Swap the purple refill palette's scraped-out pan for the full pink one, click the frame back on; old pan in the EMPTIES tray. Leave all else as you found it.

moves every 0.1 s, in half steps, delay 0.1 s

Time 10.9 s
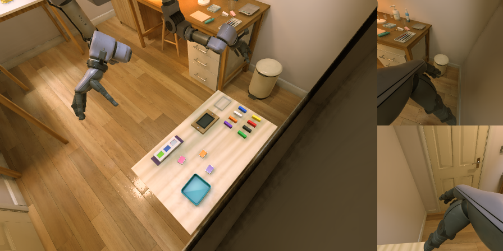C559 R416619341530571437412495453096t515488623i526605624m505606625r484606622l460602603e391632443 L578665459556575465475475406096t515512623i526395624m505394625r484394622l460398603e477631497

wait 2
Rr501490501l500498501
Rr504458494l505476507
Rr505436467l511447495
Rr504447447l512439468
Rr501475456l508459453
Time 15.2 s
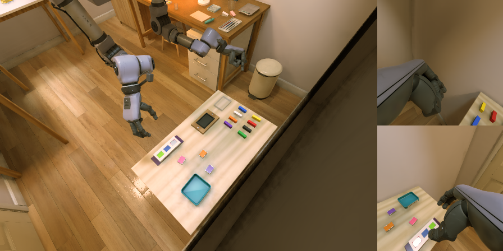C559 R460641337539592492471505405062t515509625i524585626m505586625r489540566l473538559e409629427 L561656425529568432406508468000t521456580i520454624m505456574r489460566l473462560e457632496

R551516503507470504500 L489490468504536487500
R551516504507470504500 L486492469505534489500
R551514503505470504500 L487492467505534489500
R553512503505470504500 L487490465505536489500
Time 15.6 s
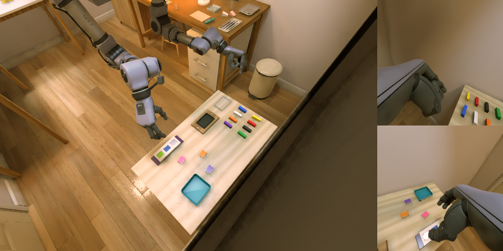C559 R471645338536593506493509401062t515509625i524585626m505586625r489540566l473538559e414627422 L557655418517568429402517494000t521456580i520454624m505456574r489460566l473462560e458632496

R552514507505470504500 L489490466506536487500
R550510506504470501500 L487492467506536487500
R548508508504468501500 L485492466505536489500
R548506508504468501500 L487490465505536489500
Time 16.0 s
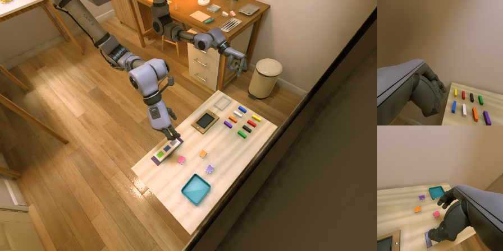C559 R481648339532594516512512402062t515509625i524585626m505586625r489540566l473538559e418625419 L554653411506570429405526517000t521456580i520454624m505456574r489460566l473462560e461632495

R547504510502470499500 L489490466505536489500
R549502512501470498500 L485492466505536489500
R547502512501468498500 L485490464505536489500
R547502510503468497500 L485490464507536490500
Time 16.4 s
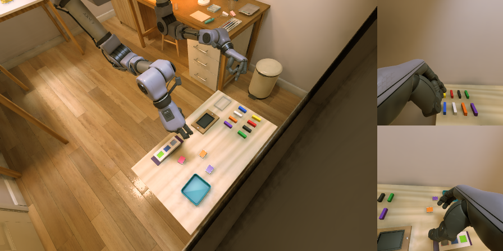C559 R493649341526593525538514408062t515509625i524585626m505586625r489540566l473538559e424621413 L550651403493573432417534544000t521456580i520454624m505456574r489460566l473462560e468631493

R547500510501470496500 L486490463508536488500
R544498513501470496500 L484492462506536487500
R544498515501470496500 L485490460505536489500
R544496513499470496500 L485490460507536490500
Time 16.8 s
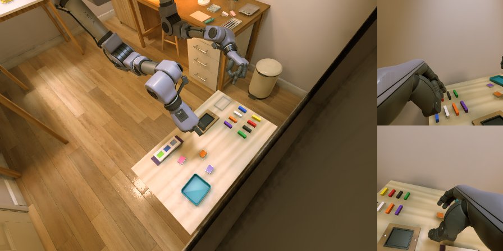C559 R503649344521592532558514420062t515509625i524585626m505586625r489540566l473538559e428618409 L546649395483577438435538565000t521456580i520454624m505456574r489460566l473462560e476629489

R544494513498468493500 L483488458505536489500
R544492515498468493500 L481490457505536489500
R541490516498470491500 L482490455507534490500
R541488516498472491500 L481486451505536489500
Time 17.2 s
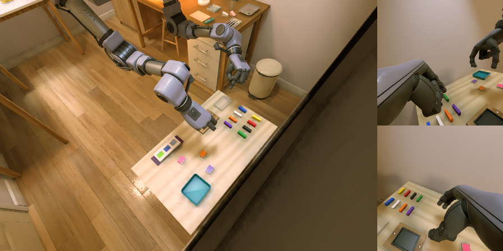C559 R512648347517592535576510436062t515509625i524585626m505586625r489540566l473538559e433613405 L542647386475581447458540581000t521456580i520454624m505456574r489460566l473462560e483625480

R540488514498472491500 L479486450505536489500
R539488516498470491500 L479486450506534487500
R539488516498470491500 L478486448506534487500
R535488515498474491500 L479486452505530489500
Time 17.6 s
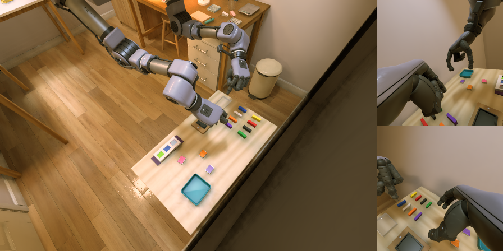C559 R521645350515592537589504454062t515509625i524585626m505586625r489540566l473538559e438607400 L537644375471586458485539591000t521456580i520454624m505456574r489460566l473462560e489618468

R526490510498482493500 L484490462504522493500
R514496508499490496500 L488494478503514497500
R505498504501496498500 L495498490
hold
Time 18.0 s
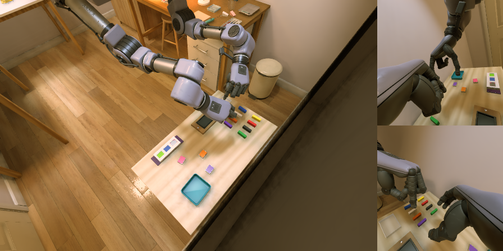C559 R526643352514592538594500465062t515509625i524585626m505586625r489540566l473538559e440605399 L533643369469588464500538593000t521456580i520454624m505456574r489460566l473462560e491613462

L500500500500500500500
hold
B499501495
B496505483
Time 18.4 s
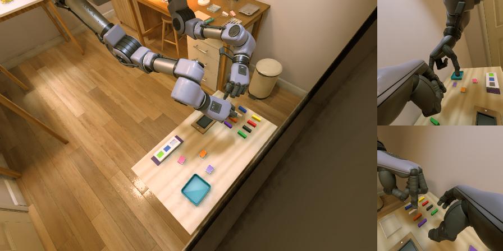C559 R526643352514591538594500465062t515509625i524585626m505586625r489540566l473538559e439605398 L533642368469588464500537593000t521456580i520454624m505456574r489460566l473462560e491613462

L499502502 B493509467
B489514452
B487517441
B485520433
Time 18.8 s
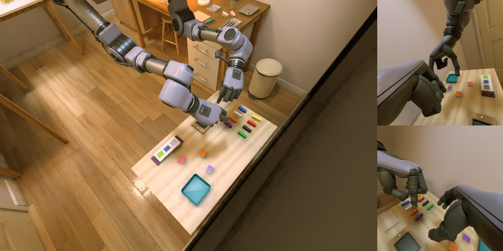C559 R515643347517591537590500457062t515509625i524585626m505586625r489540566l473538559e433605401 L524642363466588467508537592000t521456580i520454624m505456574r489460566l473462560e490613460

B485520432
B486520433
B487518439
B489514449
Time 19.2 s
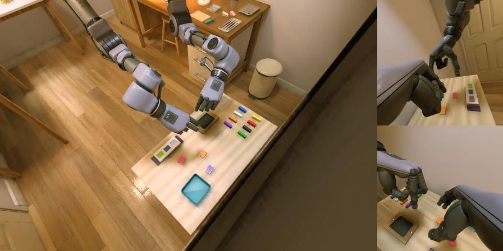C559 R486643340525591532578500438062t515509625i524585626m505586625r489540566l473538559e417605411 L498643353459588476529537588000t521456580i520454624m505456574r489460566l473462560e487613455

B492510462
B495506479
hold
hold
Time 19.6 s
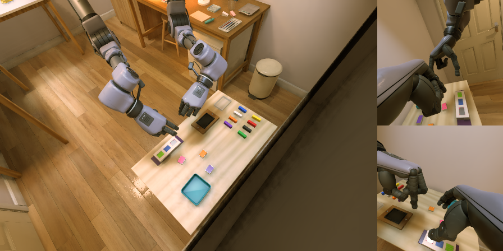C559 R473643339528591529572500431062t515509625i524585626m505586625r489540566l473538559e412605416 L486643351457588480537537585000t521456580i520454624m505456574r489460566l473462560e485613453

R501500498
hold
hold
hold
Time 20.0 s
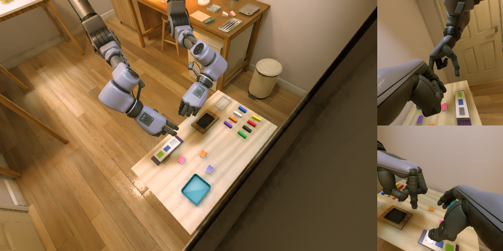C559 R473643339528591530572500431062t515509625i524585626m505586625r489540566l473538559e412604415 L487642351457588480537537585000t521456580i520454624m505456574r489460566l473462560e485613453

R500502500 L500502500
R500512500e500512500 L500512500e500512500
R500526500e500528500 L500526500e500528500
R499540502e500540500 L500540500e500540500
R500548500e500542500 L500548500e500542500
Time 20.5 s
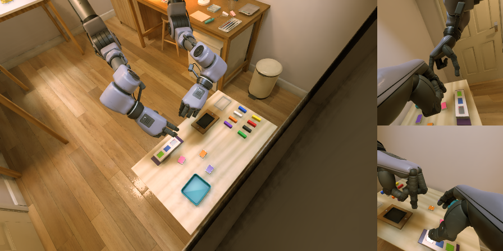C559 R473648339528591530572500431062t515509625i524585626m505586625r489540566l473538559e412609415 L487647351457588480537537585000t521456580i520454624m505456574r489460566l473462560e485618453

R500552500e498544499 L500552500e500544500
R500548500e498542499 L500548500e500542500
R500546500e500542500 L500544500e500542500
R500542500e500542500 L500540500e500542500
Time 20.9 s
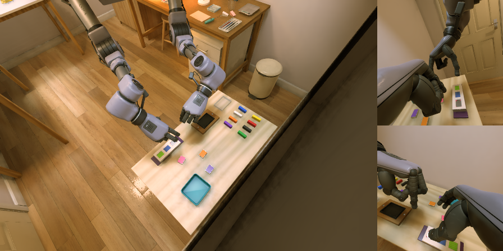C559 R473657339528591529572500431062t515509625i524585626m505586625r489540566l473538559e412616415 L487656351457588480537537585000t521456580i520454624m505456574r489460566l473462560e486625453

R500540500e500542500 L500540500e500542500
R500542500e500542500 L500542500e500542500
R500540500e500542500 L500542500e500542500
R500540500e500542500 L500540500e500542500
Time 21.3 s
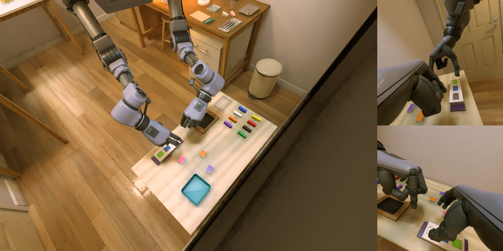C559 R473667339528591529572500431062t515509625i524585626m505586625r489540566l473538559e412628415 L487666351457588480537537585000t521456580i520454624m505456574r489460566l473462560e486636453

R500540500e500542500 L500540500e500542500
R500536500e500542500 L500536500e500542500
R500524500e502538501 L500526500e498538499
R500512500
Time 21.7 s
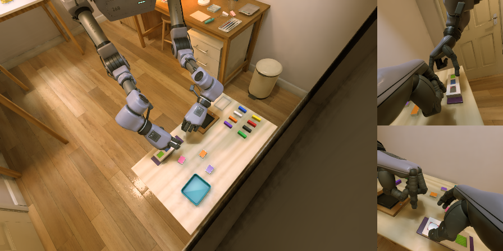C559 R473676339528591530572500431062t515509625i524585626m505586625r489540566l473538559e412637415 L487675351457588480537537585000t521456580i520454624m505456574r489460566l473462560e485645453

hold
hold
hold
hold
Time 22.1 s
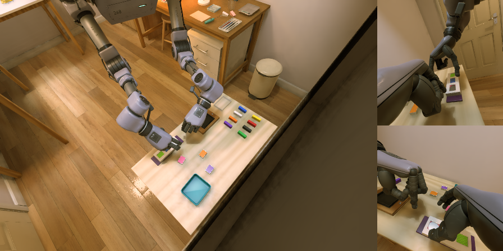C559 R473676339528591529572500431062t515509625i524585626m505586625r489540566l473538559e412637415 L487675351457588480537537585000t521456580i520454624m505456574r489460566l473462560e485645453

R500520506500502500500 L484528489500502500500
R502540515 L469554478500504500500
R501546517500502500500 L467560478
R501538511 L478550483
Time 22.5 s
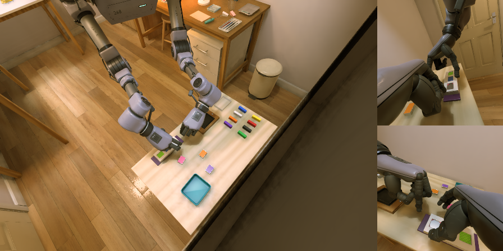C559 R473682341528591529572500430062t515509625i524585626m505586625r489540566l473538559e412639418 L482682348457588481538537584000t521456580i520454624m505456574r489460566l473462560e484643450

R502534507 L490538491
R501528502 L498526499
R500520500 L501518504
R500512500 L500514508
